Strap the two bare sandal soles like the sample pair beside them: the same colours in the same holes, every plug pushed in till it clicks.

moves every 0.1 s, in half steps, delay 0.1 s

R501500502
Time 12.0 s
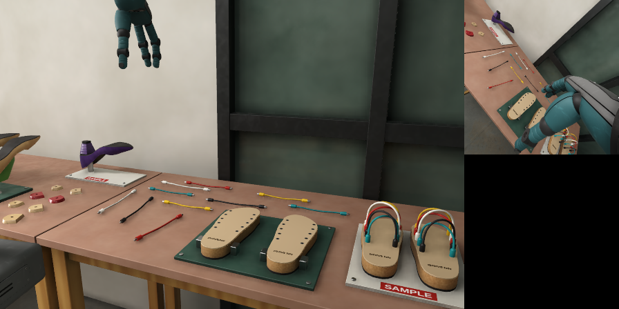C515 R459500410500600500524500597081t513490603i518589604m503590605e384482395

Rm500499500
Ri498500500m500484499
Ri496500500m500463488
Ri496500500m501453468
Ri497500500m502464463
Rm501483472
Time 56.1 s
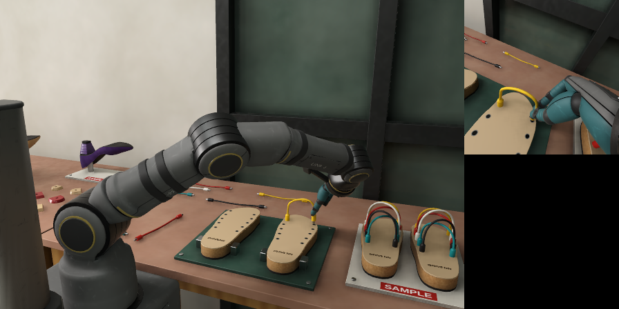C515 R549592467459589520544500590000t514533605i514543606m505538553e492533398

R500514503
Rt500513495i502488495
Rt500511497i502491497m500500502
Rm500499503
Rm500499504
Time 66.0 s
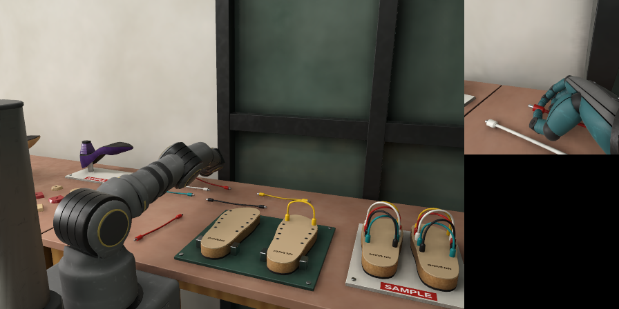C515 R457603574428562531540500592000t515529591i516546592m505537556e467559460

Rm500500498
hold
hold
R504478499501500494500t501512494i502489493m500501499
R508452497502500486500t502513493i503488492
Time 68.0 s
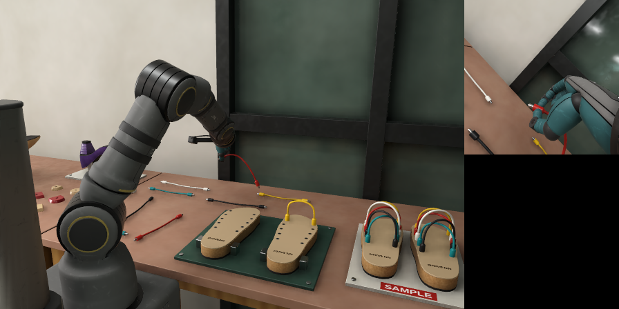C515 R494573523506592538518462591000t515529591i515546593m505538553e469512411

R567484391502498456500
R568484390502498456500
R568484390502498456500
R568484390504498458500
R568488393503498463500
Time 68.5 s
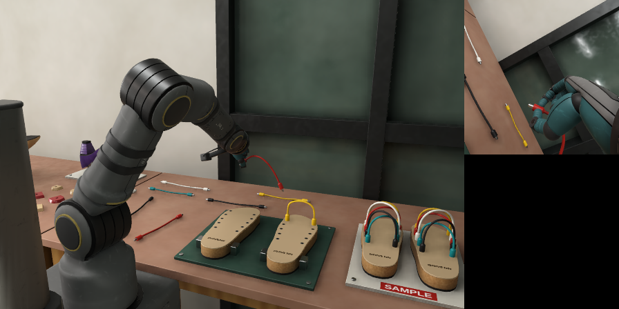C515 R508570502533586540503456590000t515529591i515546593m505538553e470512393

R567504396501500472500
R567522399500500480500
R561542408498500484500t503524482i506478480m500500499
R555556420494500485500t502520486i505480484m500501498
R541560440484500472500t501516490i504484488
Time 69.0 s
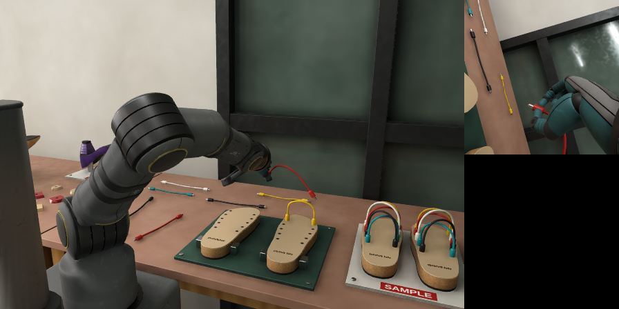C515 R523573480548577542494456589000t515529591i515546593m505538552e472522371

R528556460475500459500t501515491i504485489
R519550476469500448500m500500501
R517548483467500445500
R514548485469500448500t501518489i504483487
R512550486472502456500t501515491i504485489
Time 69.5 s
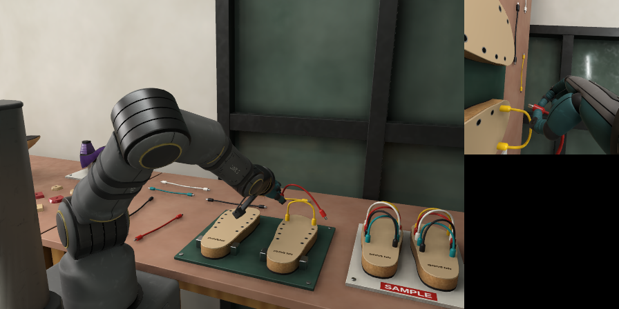C515 R530585471572563528482477596001t515529591i515546592m505538552e471521372

R508542491482502469500
R505534496490502483500t500514492i503486490
R502520499
hold
R500502500
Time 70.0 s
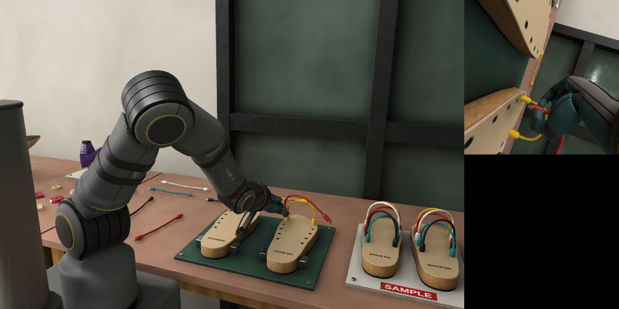C515 R532592469583552522480491598001t514529591i516546592m505538552e472516383

hold
hold
hold
hold
R500500503
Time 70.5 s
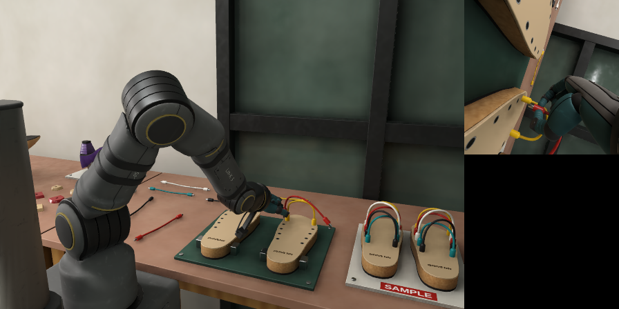C515 R532593469583552522480491598001t514529591i516546592m505538552e472516383

hold
hold
hold
hold
hold
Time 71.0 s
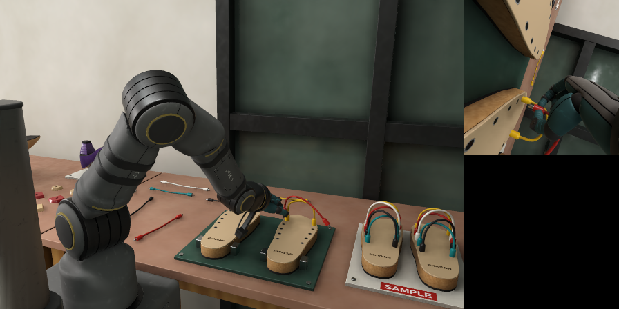C515 R532593470583552522480491598001t514529591i516546592m505538552e472516383

hold
hold
hold
hold
hold
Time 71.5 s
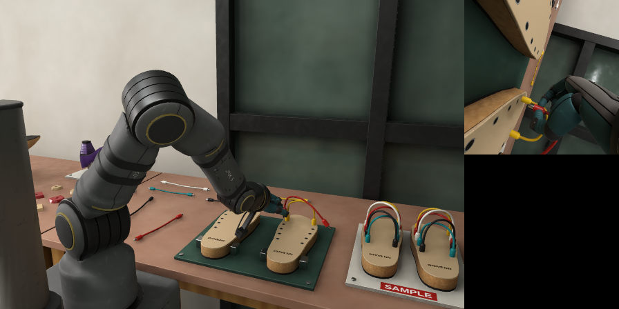C515 R532593470583552522480491598001t514529591i516546592m505538552e472516383

hold
R500508500499500496500
R500516500500500493500
R498522501500500490500
R498522501500500490500
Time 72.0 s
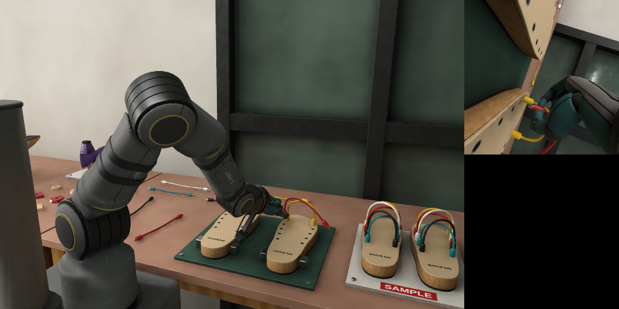C515 R532594470584550522480491598001t514529591i516546592m505538552e472516383

R500520500
R500516500
R500514500t503514492
R500512500t503515491i503485489
hold
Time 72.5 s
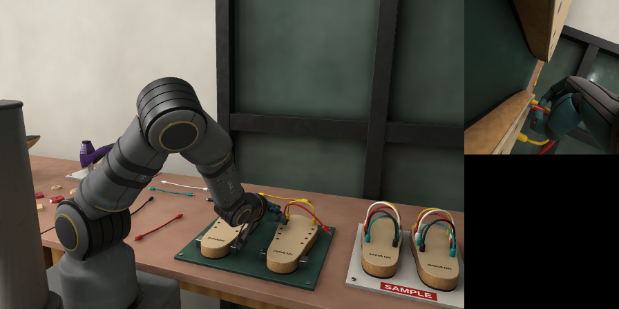C515 R531598469586546522480492598001t514529591i516546592m505538552e476518385

Rt503518489i504483487
Rt504520488i505481485
Rt504523485i505479482
Rt505525483i506477480
Rt506527480i507476477
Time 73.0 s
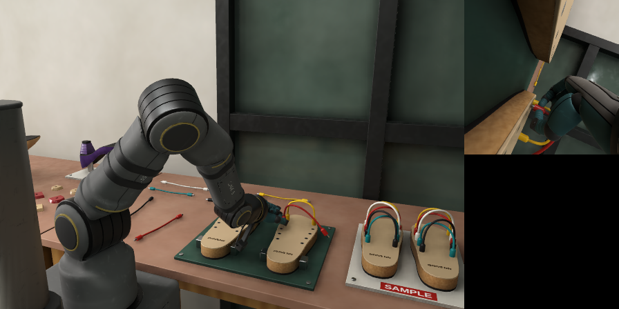C515 R531598469586546522480492598001t514529591i515546592m505538552e477519385

hold
hold
R500506500
R499508498
R499512498
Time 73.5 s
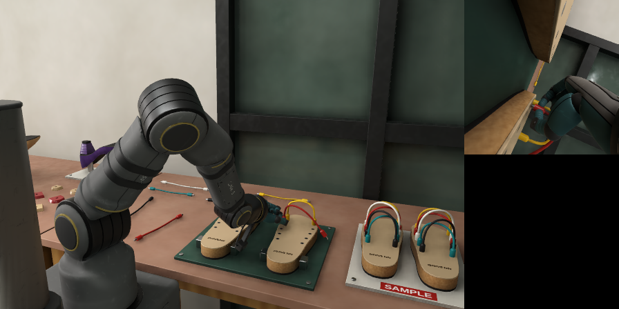C515 R531598469586546522480492598000t514529591i515546592m505538552e476519384

R499516498
R499518498
R499516498
hold
hold
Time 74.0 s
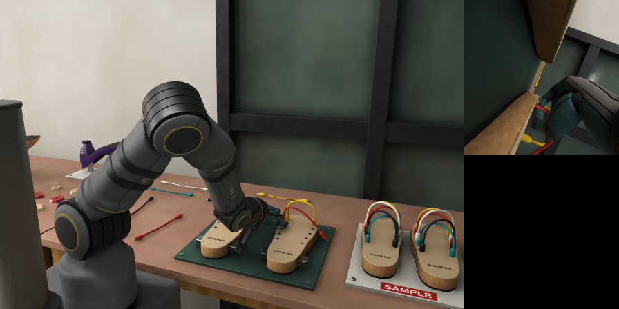C515 R531600469586546522480492598000t513530591i515547593m505538552e478520384

hold
hold
R500506500t506523483i506477479
R501500502t503512494i503487492
Rt500499500i500499500
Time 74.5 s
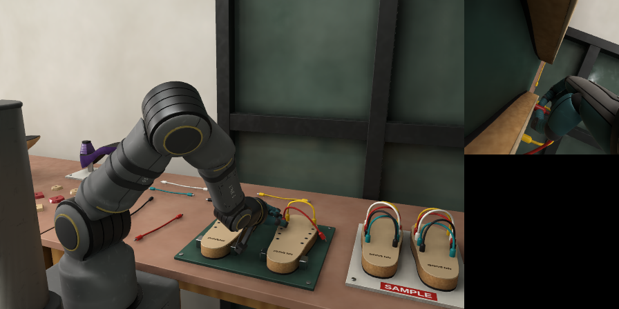C515 R531600469586546522480492598000t513530591i515547593m505538552e478520385

R500498500i500501500
R488492497t500498499i500502500
R475482493501500502500i500502500
R467456492501508512500t500496500i500503500
R465436493502516523500t500494500i499508499m500499504e402436515
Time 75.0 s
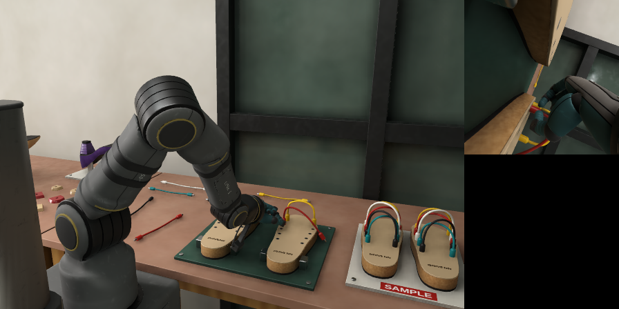C515 R528596468585548521481491598004t513527590i515549593m505538552e472516385

R473430497500520530500t501496500i499506499m500498506e391438521
R482440499500520530500m500499505
R493462500498514521500t501500500m500500505
Rm500500505
R500494503
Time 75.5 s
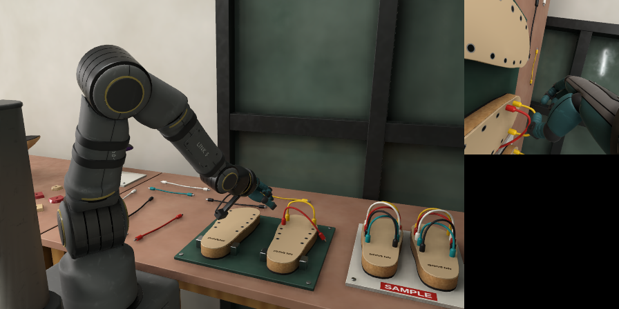C515 R524585467577563511495489599010t514523590i514555592m505537560e455506388

hold
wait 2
Rt500498503i499503504
Rt500489511i498514511
Rt500476514i498526512
Rt501471510i500526508
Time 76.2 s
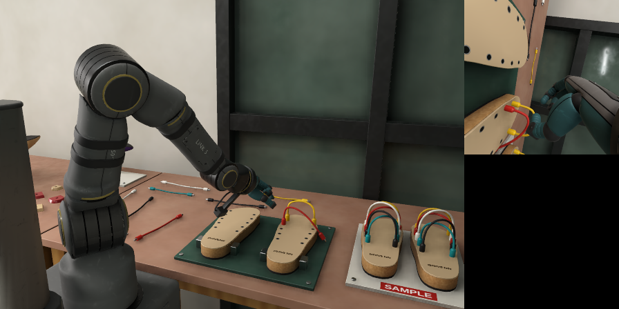C515 R524585467577563511495489599021t514517597i513564600m505537562e454506388

Rt499477503i501519501
Rt498487499
hold
hold
R506498498501502504500t500506501i500498501
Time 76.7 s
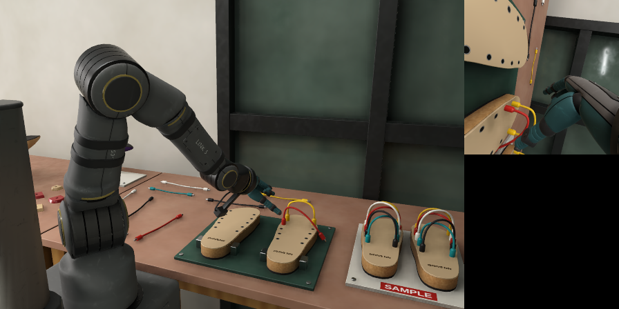C515 R524585467577563511495489599060t513490603i513589604m505537562e454506388

R513496498500504507500t500512501i500492501
R524490495501510514500t500515501i500489501
R531486492500512517500t500512500i500488500
R537484490501516522500t500511500i500488500
R539484489501516522500t500513500i500487500
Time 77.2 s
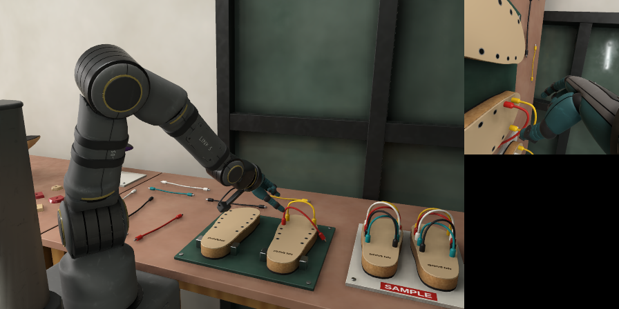C515 R528584466572569507501489599038t513505605i513576605m505537562e455506388

R540484490501516524500t500514500i500487500
R540486490501516524500t500511500i500488500
R542486489499516523500t500509500i500488500
R542488489501516522500t500501499i500496499
R540494490501516522500t501518494i502481494m500500498
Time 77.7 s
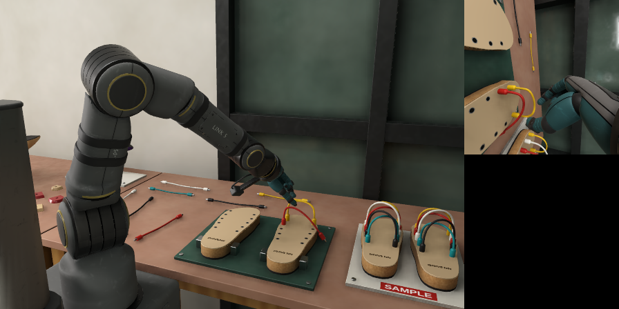C515 R535581464560580500514490598015t513521605i513559605m505537562e456506391

R540502490499516523500t500503500i500497500m500500501
R540510490499516523500t501510498i501490498m500500499
R540516490499516523500t503522490i504480490m500500498
R542520489502516523500t500500501i500500501m500500501
R542522489502516523500t499491503i498511504
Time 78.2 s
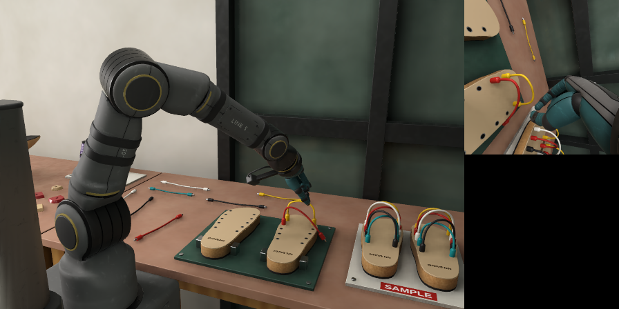C515 R544583461543590493529494596000t514535601i515542601m505537560e463508396

R539524489501516522500m500500502
R537526490500514520500
R528534491499512516500
R520540493498508511500
R509538498499504506500
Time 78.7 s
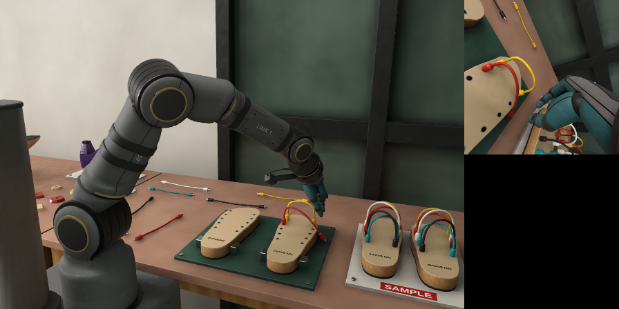C515 R552589458528595489539499592007t513526604i513553606m505537563e472513398

R503530500
R501520502
hold
hold
hold
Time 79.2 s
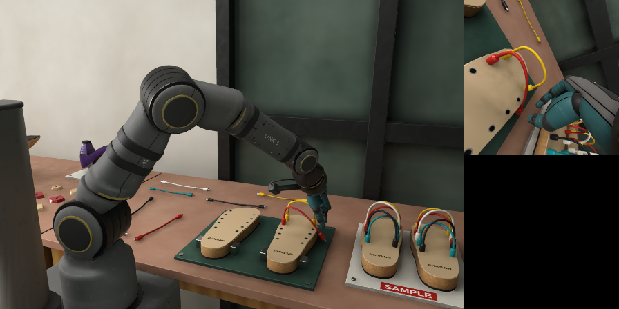C515 R552594458526596489540500592007t513526604i513554606m505537563e474514398

R497510502
R494522505
R491530504
R489530506t500503500i501496500
R488524507t500505500i501494500
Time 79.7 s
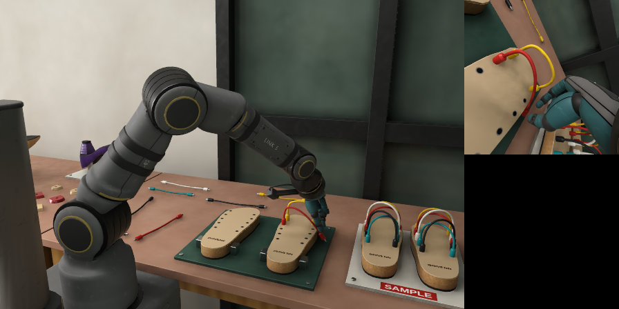C515 R551598459526596489540500592007t513526604i513553606m505537563e475515399

R488516507
R492510506t500505500i501494500
Rt500504500i501494500
R497504502t501505500i501493499
Rt501505500i501492498
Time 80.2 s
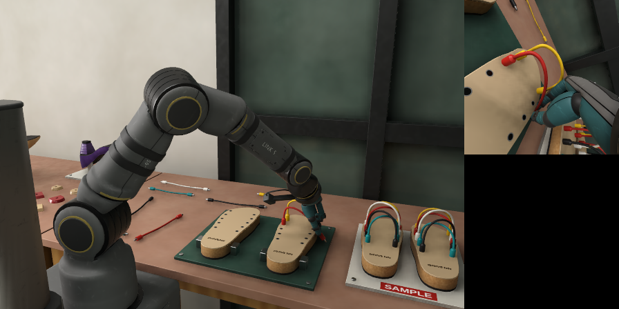C515 R550601460527596489541499591000t512531605i514547607m505537563e475515400

Rt501506500i501491498
Rt501507500
Rt501508499
R497500502t502509497i502490497
R496486501502502506500t502512496i503486495m500500498
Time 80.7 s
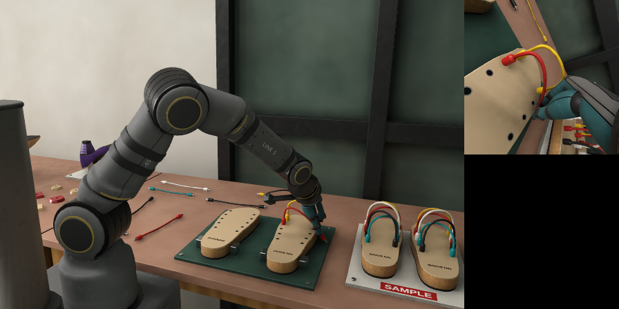C515 R550601459527596489541499591000t512534606i513546606m505537563e475515400

R497468500508506514500
R496448498515510524500m500500497
R496436495521514532500i500487495
R497446490527516540500m500500498
R495464486529518546500m500500498
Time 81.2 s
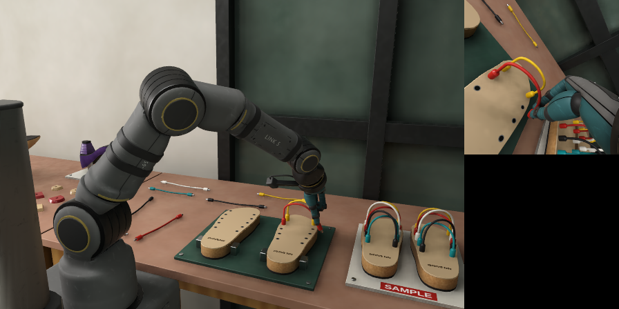C515 R549591459508600498548497588000t512534606i514547606m505537559e475515395

R491484484531518549500
R489494481532520551500m500500498
R489500481532520551500
R490502483529518546500
R489508488522514533500
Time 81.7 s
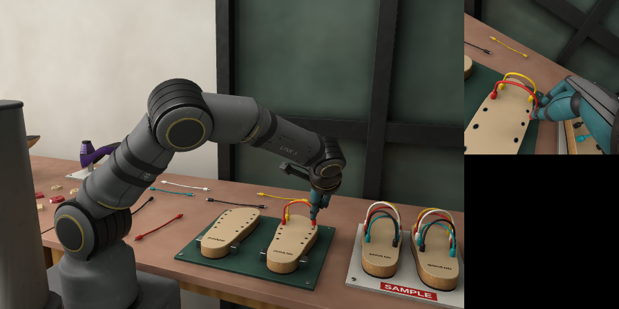C515 R545589456473594523561499579000t512534606i513547606m505537557e479520388

R491512494514508522500
hold
hold
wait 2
R503504498
R506506495
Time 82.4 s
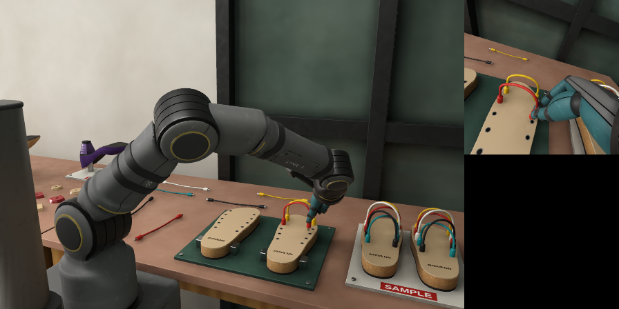C515 R544590455465589529564500577000t512534606i513547606m505537557e481522386

R506510495
R504510499
R501510502
R500510500
R498512501
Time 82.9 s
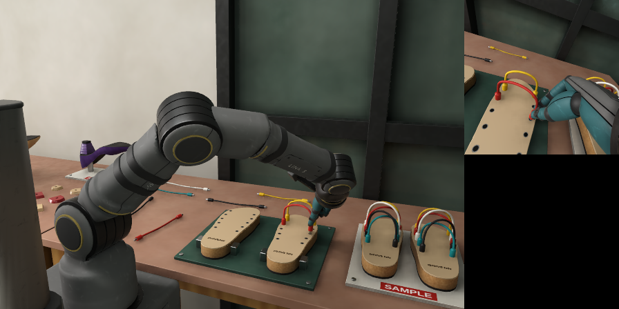C515 R545592454465589529564500577000t512534606i513547606m505537557e482524385

R497512502
hold
hold
Rm500500501
hold
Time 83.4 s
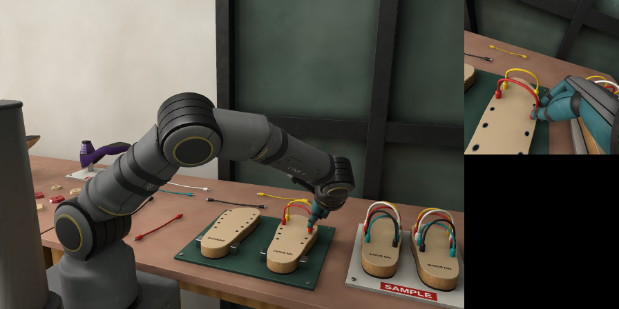C515 R545593454465589529564500577000t512534606i513547606m505537558e482524385

hold
R498510501m500500501
R497514502
R497518502
R497520502
R500516503
hold
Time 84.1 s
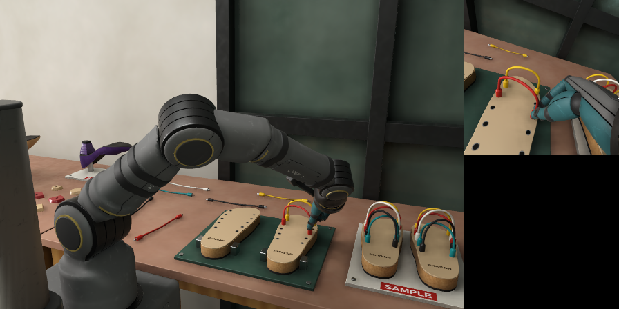C515 R544595454465589530564500577000t512534606i513547606m505537558e483524385

hold
R498506501
R500502500t502507498i502490497m500500501
R500500500t501499499i500498499m500500503
R500500500t501494499i500504499m500500504
R505494496t501493499i499505499
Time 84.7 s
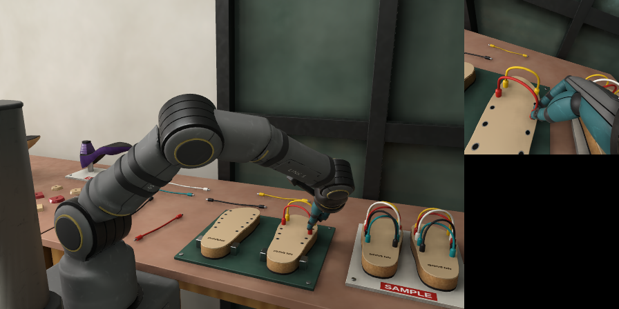C515 R545595454465589529564500577000t512533605i514547606m505537560e483524385

R512486489t501493499i499505499
R521468482t500496499
R526454478t500499500i500501500
R524448482
R518452487
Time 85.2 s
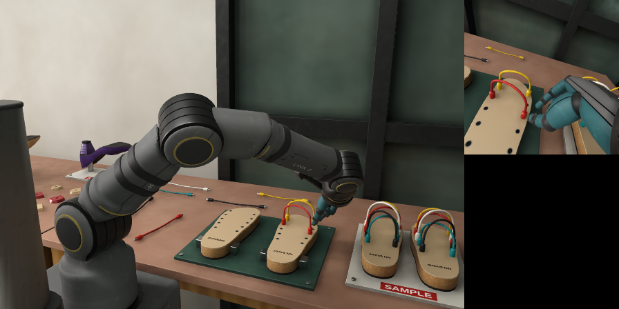C515 R549588451465589529564500577005t513527604i513552605m505537562e482524385

R508468494
R503484498
hold
hold
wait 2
Rt500496501i500506501
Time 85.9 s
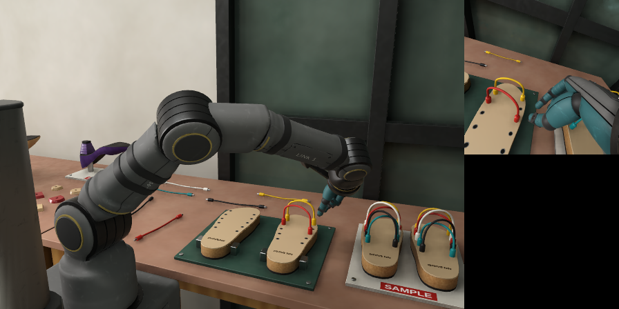C515 R550584450465589529564500577005t513527604i513552605m505537562e482523386

Rt500485502i499518502
Rt500472501i499530500
Rt500468498i500531497
Rt500476497
Rt500486497
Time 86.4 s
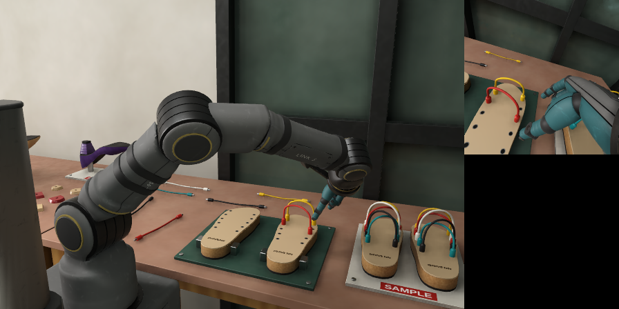C515 R550584450465589529564500577053t513495605i512586605m505537562e482523386

hold
hold
hold
B494500500
B483501500
B473501500
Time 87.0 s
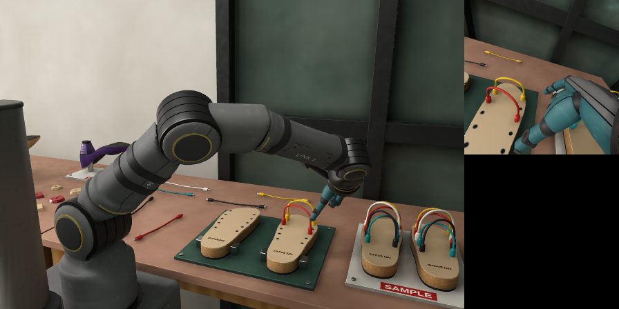C515 R549584449465589529564500577061t513489603i513589604m505537562e480523383

B474501501
B486500501
hold
hold
hold
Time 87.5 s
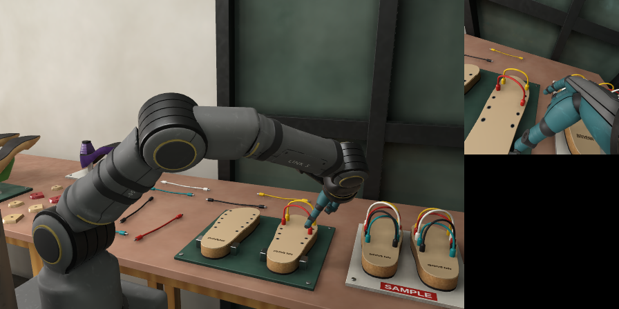C515 R546584442465589529564500577061t513489603i513589604m505537562e478523377

hold
hold
hold
R507496510505508496500t500503501i500493501
R517490520510516493500t500508501i500486494
R531482535515530487500t500511497i500483488
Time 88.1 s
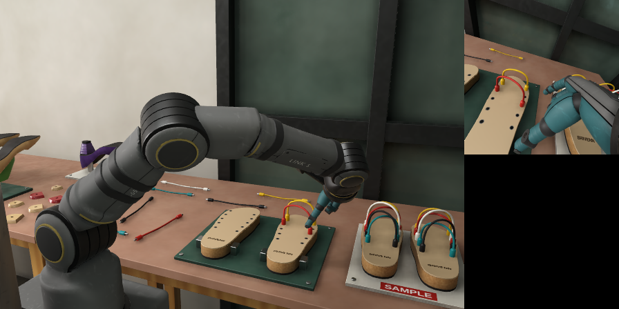C515 R546584442466589531566498575058t513490604i513585604m505537562e477523377

R540476550521538482500t500511493i500487487
R542474561525544479500t500512487i500490492
R541472566527546480500t500511489i501490498
R533470575529544481500t500512493i501489500
R522470583531540485500t501510497i501495500
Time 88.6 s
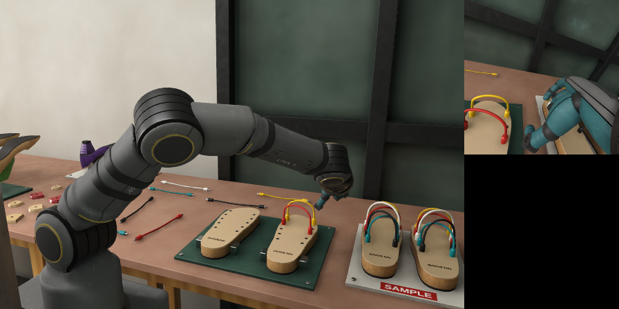C515 R554579453487585550581480555030t513508594i513564592m505537562e476521377

R509472590531534487500t501509499i500495500
R499472593530532490500i500499500
R488474596530528493500t500500499i501496498m500500499
R480476597529526496500t500497500i500498500m499500500
R469480600529524499500t500502500i500499500
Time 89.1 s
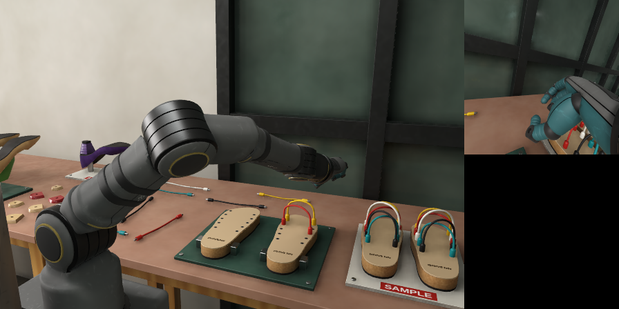C515 R557572475511570570590463523015t514519591i515556591m505537562e482528377

R460482604528522501500
R448488608528522504500t501505500
R437492611528520507500t500502499i500497499m501500500
R427496611526520508500t501507497i502492497m501500498
R419500609524518509500t500501500i500499500m501500500e526536585
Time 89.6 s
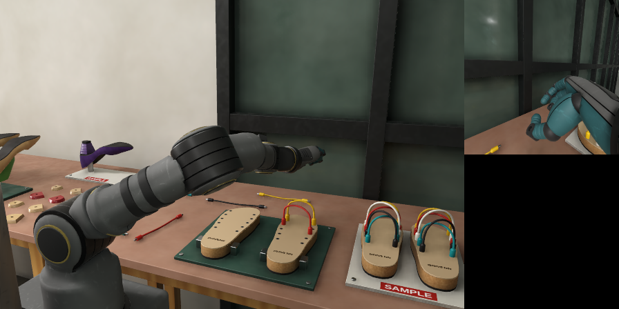C515 R548568496521557580593463502012t514522591i514556591m505537562e489536385

R411506605523516511500i499503501m500500501
R404512603519514513500i499505502
R397516596518512514500
R392520592515512517500e490528602
R388522585512512516500e483530602
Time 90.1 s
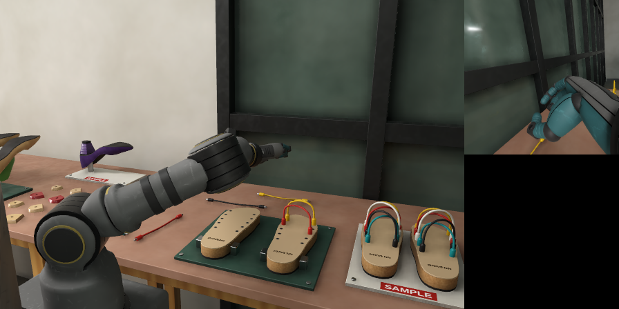C515 R528569519526545585595473485011t514523591i515556592m505537563e492542405

R387526579509510516500e475530601
R385528570506508515500e467526594
R384530565505508514500e460526591
R381530561503508515500e454528589
R379532555501506514500e447528586
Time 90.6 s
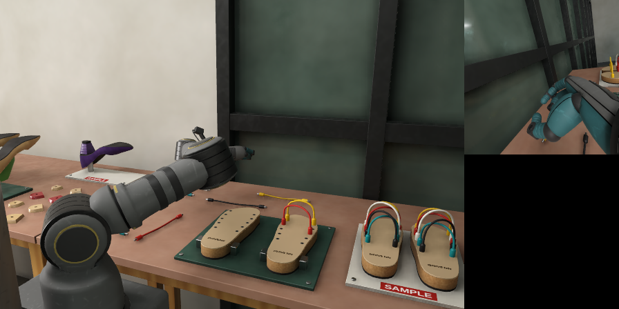C515 R500576537528542586596487475011t514523591i515556592m505537563e484550430

R374534548501506514500e441528581
R372536542498504514500e436524575
R370536536497504512500e429526572
R369538532496504511500e423528567
R367540526494504512500e416530564
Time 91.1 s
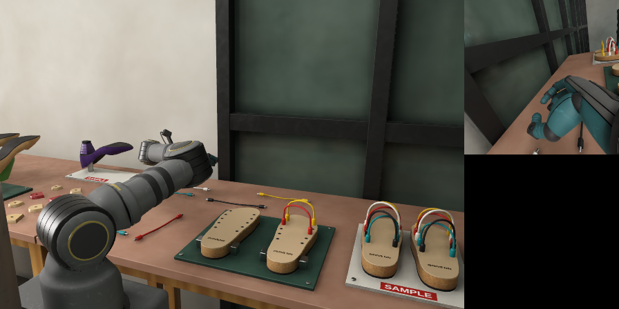C515 R475583546527546585596496472011t514523591i515556592m505537563e473554444

R367540521493504510500e413530554
R366542514492502509500
R366542507490502507500
R367542501489502506500
R368542496489502506500
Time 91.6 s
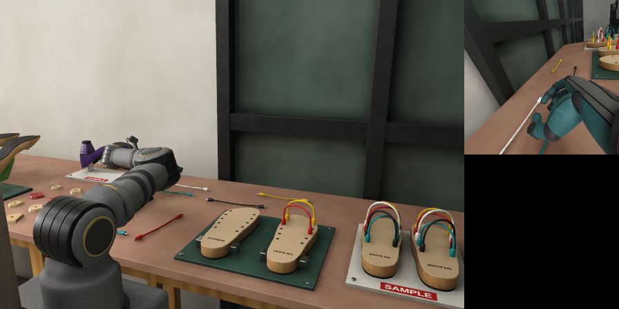C515 R442593550526553581595501469011t514523591i515556592m505537563e449562457

R370540489488502504500
R375540483488500504500
R397532482488500501500
R425524486491500502500
R458512491
